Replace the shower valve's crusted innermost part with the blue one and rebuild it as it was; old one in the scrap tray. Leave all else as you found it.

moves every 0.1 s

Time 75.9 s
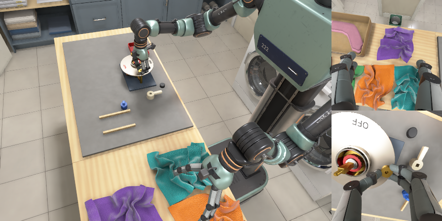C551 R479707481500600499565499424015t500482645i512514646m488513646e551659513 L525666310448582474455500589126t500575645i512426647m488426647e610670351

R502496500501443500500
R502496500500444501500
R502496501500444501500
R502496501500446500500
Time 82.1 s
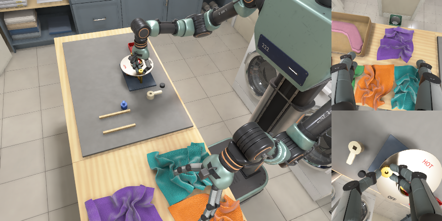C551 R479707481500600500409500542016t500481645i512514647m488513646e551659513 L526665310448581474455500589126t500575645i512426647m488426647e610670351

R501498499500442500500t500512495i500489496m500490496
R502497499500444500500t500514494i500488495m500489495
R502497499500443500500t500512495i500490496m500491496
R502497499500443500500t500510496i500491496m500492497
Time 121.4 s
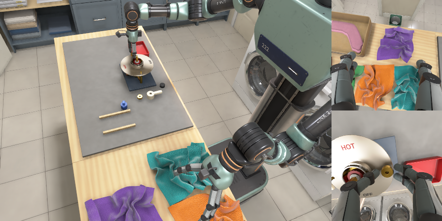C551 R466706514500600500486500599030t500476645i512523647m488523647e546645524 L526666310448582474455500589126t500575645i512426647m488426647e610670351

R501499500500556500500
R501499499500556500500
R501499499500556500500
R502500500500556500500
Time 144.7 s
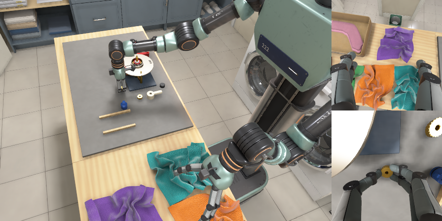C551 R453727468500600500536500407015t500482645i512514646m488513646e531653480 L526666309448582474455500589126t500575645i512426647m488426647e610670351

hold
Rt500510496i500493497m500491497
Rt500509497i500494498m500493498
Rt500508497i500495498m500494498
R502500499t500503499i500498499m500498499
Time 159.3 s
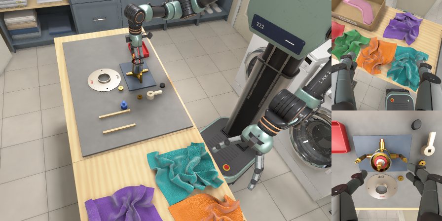C551 R472697493499600501539501408085t500448645i512551647m488551647e535653542 L560666333456582463436500576126t500575645i512426647m488426647e631670393

hold
hold
hold
hold
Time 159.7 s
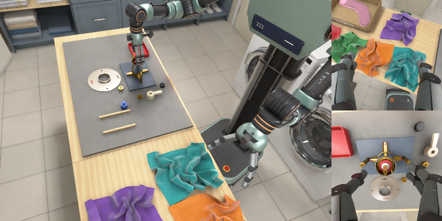C551 R473698497500600500536500407085t500448645i512551647m488551647e536653543 L556665334455582464438500578126t500575645i512426647m488426647e630670392

hold
hold
hold
hold
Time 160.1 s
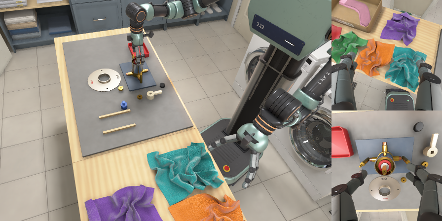C551 R473697496500600500536500407085t500448645i512551647m488551647e536653543 L557666334455582464438500578126t500575645i512426647m488426647e630670392

hold
R501502502t500508500i500495500m500495500
R501506502
R501511503i500495500
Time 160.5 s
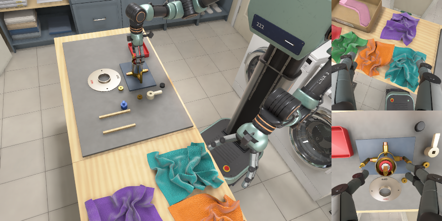C551 R473699497500600500536500407077t500453645i512548647m488548647e537653543 L556665334455581464438500578126t500575645i512426647m488426647e630670392

R500514502t500501500i500495500m500495500
R500517502i500495500m500495500
R501519501i500495500m500495500
R502518500t500502500i500495500m500495500
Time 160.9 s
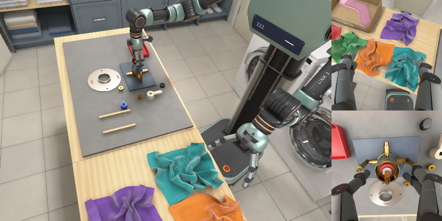C551 R473706498500600500536500407071t500455646i512542647m488543647e539656542 L556665334455581464438500578126t500575645i512426647m488426647e630670392

R502516500t500504500i500495500m500495500
R502512500t500505500i500495500m500495500
R501508500t500505500i500495500m500495500
R501504500t500505500i500495500m500495500
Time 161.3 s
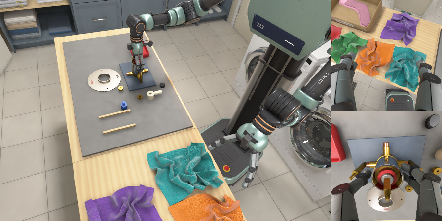C551 R473712498500600500536500407061t500459645i512537647m488537647e540658540 L557665334455581464438500578126t500575645i512426647m488426647e630670392

Rt500505500i500495500m500495500
Rt500505500i500495500m500495500
Rt500505500i500495500m500495500
Rt500503500i500498500m500498500
Rt500511498i500492498m500492498
R501497500t500518496i500487497m500487497
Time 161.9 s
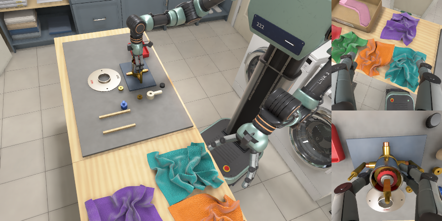C551 R473713498500600500536500407052t500464646i512533647m488533647e540658540 L557665334455581464438500578126t500575645i512426647m488426647e630670392

R501488500t500521494i500485496m500484496
R501477500t500521494i500484496m500484496
R502469500t500521495
R502463500m500483496
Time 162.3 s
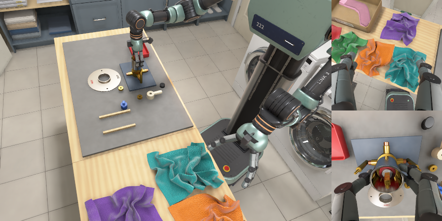C551 R473705498500600500536500407050t500465645i512532646m488532646e538655542 L556665334455582464438500578126t500575645i512426647m488426647e630670392

R502460500
R502461500
R501464500
R500468499
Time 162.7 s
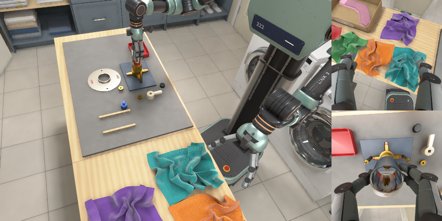C551 R473690498500600500536500407050t500465645i512532646m488532646e534649546 L556665334455581464438500578126t500575645i512426647m488426647e630670392

R494478493
R486487485
R478497474
R472503465
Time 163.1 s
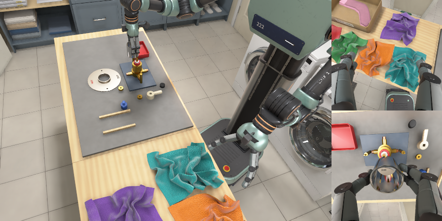C551 R467684492500600500536500407050t500465645i512532646m488532646e530651534 L557665334455581464438500578126t500575645i512426647m488426647e630670392

R471508456
R474511451
R483514447500500501500
R493517447
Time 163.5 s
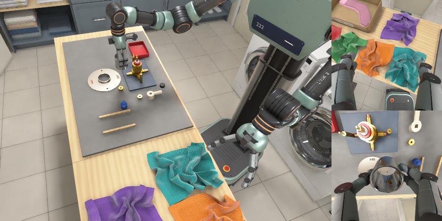C551 R455689473501600500536500407050t500465645i512532646m488532646e524651507 L556666334455582464438500578126t500575645i512426647m488426647e630670392

R507520448
R519522449
R531524454
R539526458
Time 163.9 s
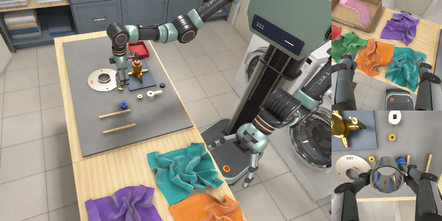C551 R461699452500600500536500407050t500465645i512532646m488532646e529653491 L557666334455582464438500578126t500575645i512426647m488426647e630670392

R543528466
R542529472
R536531480
R527532486
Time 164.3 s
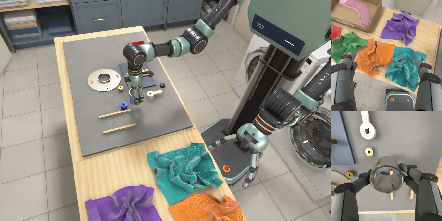C551 R477711439500600500536500407050t500465645i512532646m488532646e542662485 L557666334455582464438500578126t500575645i512426647m488426647e630670392

R514529494
R506525498
R501516501
R500508501
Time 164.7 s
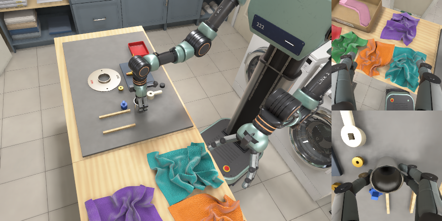C551 R481722437500600500536500407050t500465645i512532646m488532646e545664484 L557666334455582464438500578126t500575645i512426647m488426647e630670392

hold
hold
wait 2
R501500501t500510498i500492499m500492499
Rt500499500i500499500m500499500
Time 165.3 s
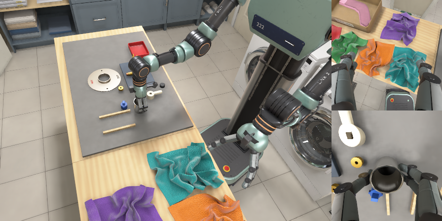C551 R481723437500600500536500407050t500465645i512532646m488532646e545664484 L557666334455581464438500578126t500575645i512426647m488426647e630670392

Rt500499500i500502500m500502500
R501499501t500498500i500503500m500503500
Rt500497500i500504500m500504500
R501498500t500494500i500508500m500508500
R501497500
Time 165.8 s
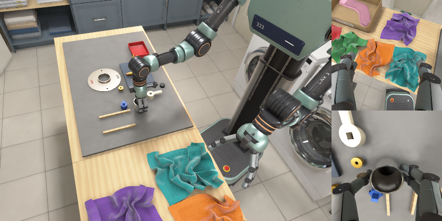C551 R481723437500600500536500407059t500460645i512537646m488537647e545664484 L557666334455582464438500578126t500575645i512426647m488426647e630670392

R501494500t500497500i500505500m500505500
R501487501
R501479501
R501472501
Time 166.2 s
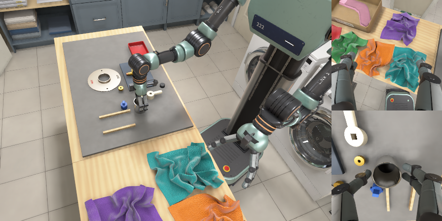C551 R481718437500600500536500407067t500457645i512541646m488541647e545664484 L557666334455581464438500578126t500575645i512426647m488426647e630670392

R500469501
R497469506
R494472512
R489475521
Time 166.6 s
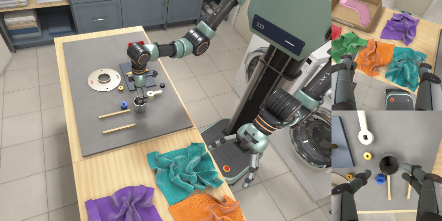C551 R479706439500600500536500407067t500457645i512541646m488541647e543663486 L557666334455581464438500578126t500575645i512426647m488426647e630670392

R485478528
R483481536
R483482542
R485485548
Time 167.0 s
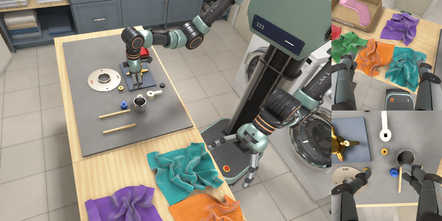C551 R473699451500600500536500407067t500457645i512541646m488541647e537661496 L557666334455582464438500578126t500575645i512426647m488426647e630670392

R488488551
R492490553
R497492554
R501496551
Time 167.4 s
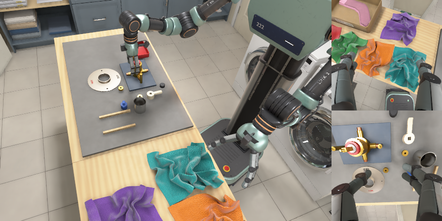C551 R469694475500600500536500407067t500457645i512541646m488541647e533659517 L557665334455581464438500578126t500575645i512426647m488426647e630670392

R504499548
R507503542
R508507535
R508513526
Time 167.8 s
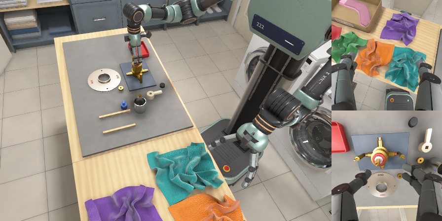C551 R471695493500600500536500407067t500457645i512541646m488541647e535655538 L557665334455581464438500578126t500575645i512426647m488426647e630670392

R507516519
R504511510
hold
R501499500
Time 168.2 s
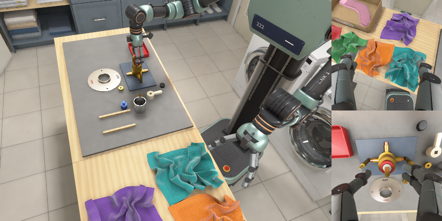C551 R473700498500600500536500407067t500457645i512541646m488541647e537653544 L557665334455581464438500578126t500575645i512426647m488426647e630670392

hold
Rt500504500i500496500m500496500
R502500500t500505500i500495500m500495500
R502502500t500505500i500495500m500495500
R502504500t500505500i500495500m500495500
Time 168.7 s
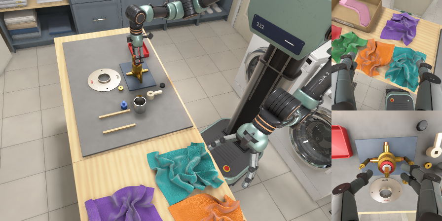C551 R473701498500600500536500407059t500461645i512537646m488538647e537654543 L556665334455581464438500578126t500575645i512426647m488426647e630670392

R502505499t500505500i500495500m500495500
R502506499t500505500i500495500m500495500
R502506500t500505500i500495500m500495500
R501506500t500505500i500495500m500495500
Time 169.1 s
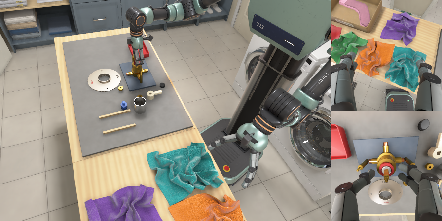C551 R473704497500600500536500407048t500467645i512532647m488533647e538655543 L556666334455582464438500578126t500575645i512426647m488426647e630670392

R501506500t500505500i500495500m500495500
R501504500t500505500i500495500m500495500
R502502501t500505500i500495500m500495500
R502501500t500505500i500495500m500495500
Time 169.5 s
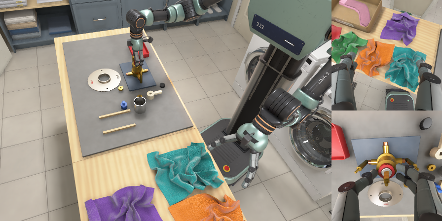C551 R473706497500600500536500407037t500473645i512527647m488527647e539656542 L556665334455582464438500578126t500575645i512426647m488426647e630670392

Rt500505500i500495500m500495500
Rt500502500i500495500m500495500
R501498500t500499500i500495500m500495500
Ri500495500m500495500
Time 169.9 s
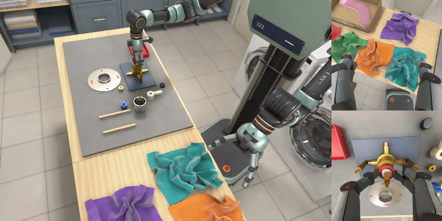C551 R473706498500600500536500407030t500475646i512522647m488522647e539656542 L556665334455581464438500578126t500575645i512426647m488426647e630670392

Rt500502500i500499500m500499500
Rt500513497i500494498m500493498
Rt500523492i500487495m500487495
R501498500t500528488i500481492m500480492
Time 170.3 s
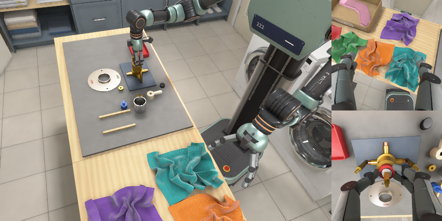C551 R473706498500600500536500407027t500477646i512520647m488521647e539656542 L556665334455582464438500578126t500575645i512426647m488426647e630670392

R501496500
R502489500t500526488i500479492m500478491
R502481499
R502473499
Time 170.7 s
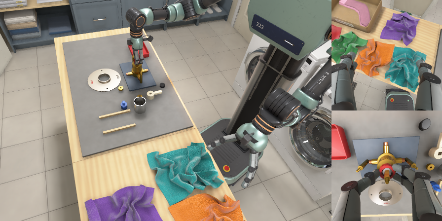C551 R473703498500600500536500407026t500478645i512520646m488520647e538655543 L556666334455582464438500578126t500575645i512426647m488426647e630670392

R502468500
R502469501
R501476499
R502483493
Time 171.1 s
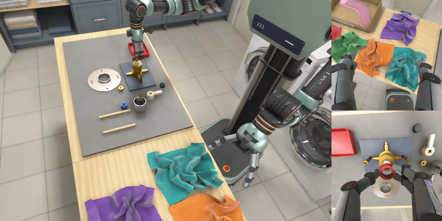C551 R473692497499600500536500407025t500478645i512520646m488520647e535650545 L557665334455581464438500578126t500575645i512426647m488426647e630670392

R504490486
R507496475
R510503467
R514512459
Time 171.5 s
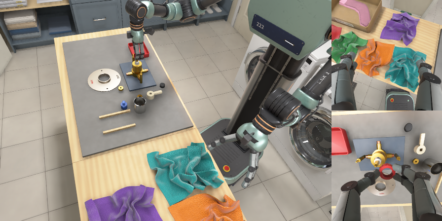C551 R475690488500600500536500407025t500478645i512520646m488520647e534655535 L556665334455581464438500578126t500575645i512426647m488426647e630670392

R518520455
R523526452
R527527451
R532528453
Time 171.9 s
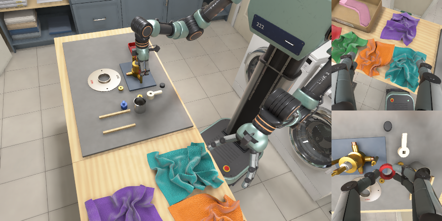C551 R483700469500600500536500407025t500478645i512520646m488520647e543667515 L556666334455582464438500578126t500575645i512426647m488426647e630670392

R536528456
R538527461
R537526466
R535526472
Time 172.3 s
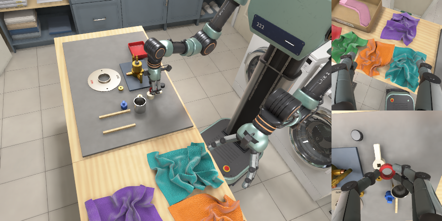C551 R497712451500600500536500407025t500478645i512520646m488520647e558674499 L557666334455582464438500578126t500575645i512426647m488426647e630670392

R531525478
R525525484
R517523489
R509519495
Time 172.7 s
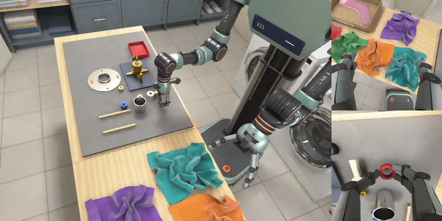C551 R507722444500600500536500407025t500478645i512520646m488520647e569677492 L557666334455582464438500578126t500575645i512426647m488426647e630670392

R504515499
R500510501
R500506501
R500502501
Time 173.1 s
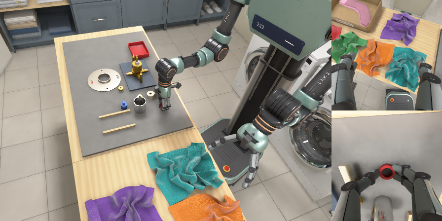C551 R508728443500600500536500407025t500478645i512520646m488520647e570677492 L557666334455582464438500578126t500575645i512426647m488426647e630670392

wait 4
R500500501
hold
R500500501
hold
hold
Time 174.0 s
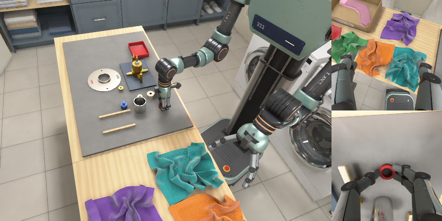C551 R508728443500600500536500407025t500478645i512520646m488520646e570677493 L557666334455581464438500578126t500575645i512426647m488426647e630670392

R500501501t500513496i500489497m500489497
Rt500501500i500499500m500499500
Rt500499500i500501500m500501500
R500500501t500498500i500503500m500503500
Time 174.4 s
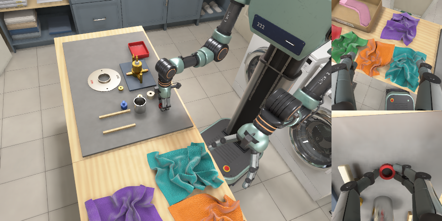C551 R508728443500600500536500407029t500476645i512522647m488522647e570677493 L557666334455581464438500578126t500575645i512426647m488426647e630670392

Rt500497500i500504500m500503500
R500499501t500492500i500509500m500509500
R501498501t500482500i500520500m500520500
R501496500t500479500i500526500m500529499
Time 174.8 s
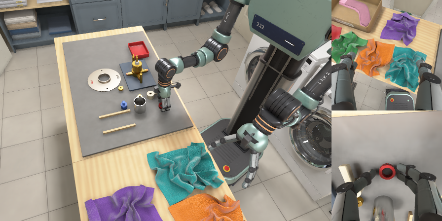C551 R508728443500600500536500407053t500464646i512534647m488534647e570677493 L557666334455582464438500578126t500575645i512426647m488426647e630670392

R501492500t500485500i500517500m500519499
R501487500m500508500
R501483501i500501500
R500481501500501500500m500498500
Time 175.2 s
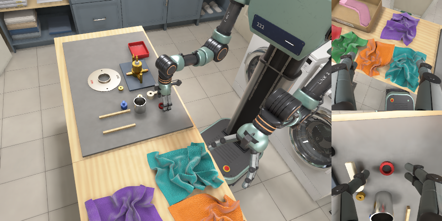C551 R508723443500600500536500407076t500453646i512546647m488547647e570677492 L557665334455581464438500578126t500575645i512426647m488426647e630670392

R497481506500506500500
R493482512500513500500m500499500
R488483520500521500500
R483484527500528500500
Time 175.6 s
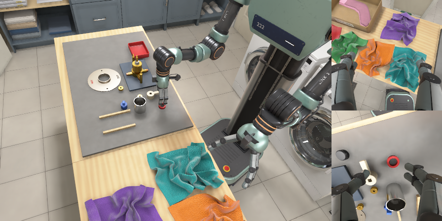C551 R504715449499600500514500401076t500453646i512546647m488546647e566677496 L557666334455581464438500578126t500575645i512426647m488426647e630670392

R478485535500533500500
R475487539500533500500
R472487544500533500500
R470488546500533499500
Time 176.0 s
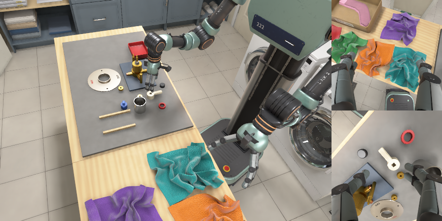C551 R495711463499600500473500404076t500453646i512546647m488546647e555674512 L557666334455581464438500578126t500575645i512426647m488426647e630670392

R469488548500534500500
R470489547500533500500
R471489545500533500500
R473490541500533500500
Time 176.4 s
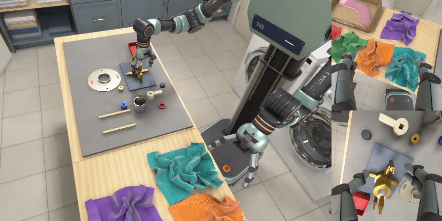C551 R482707483500600500432500427076t500453646i512546647m488546647e543664531 L557665334455581464438500578126t500575645i512426647m488426647e630670392

R477492535500533500500
R481492530500532501500
R486493523500526501500
R492495515500518500500
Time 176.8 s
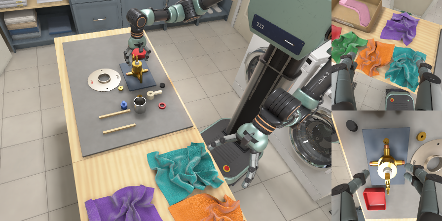C551 R474704496500600500407500463076t500453646i512546647m488546647e538656541 L556665334455581464438500578126t500575645i512426647m488426647e630670392

R497497508500510500500
hold
hold
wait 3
R502498499
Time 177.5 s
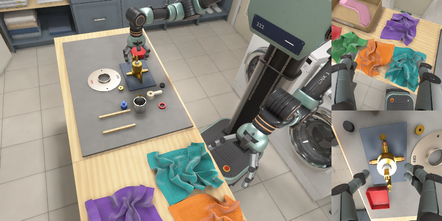C551 R473703498500600500404500471076t500453646i512546647m488546647e538655543 L556665334455581464438500578126t500575645i512426647m488426647e630670392

hold
hold
hold
R502501500t500504500i500496500m500495500
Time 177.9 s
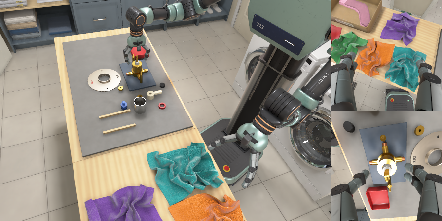C551 R473703497500600500404500471076t500453646i512546647m488546647e538655543 L556665334455581464438500578126t500575645i512426647m488426647e630670392

R502505500
R501509501i500496500m500495500
R501510501t500505500i500495500m500495500
R501511500i500495500m500495500
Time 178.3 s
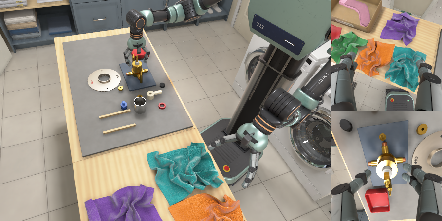C551 R473707498500600500404500471065t500458646i512541647m488540647e539656542 L556665334455581464438500578126t500575645i512426647m488426647e630670392

R502511500t500505500i500495500m500495500
R501509500t500505500i500495500m500495500
R501506500t500505500i500495500m500495500
Rt500505500i500495500m500495500
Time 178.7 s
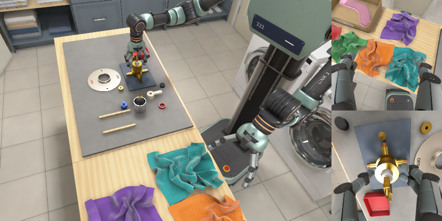C551 R473711497500600500404500471055t500463646i512536647m488535647e540658541 L556665334455581464438500578126t500575645i512426647m488426647e630670392

R501500500t500505500i500495500m500495500
Rt500505500i500495500m500495500
Rt500505500i500494500m500495500
Rt500501500i500494500m500495500
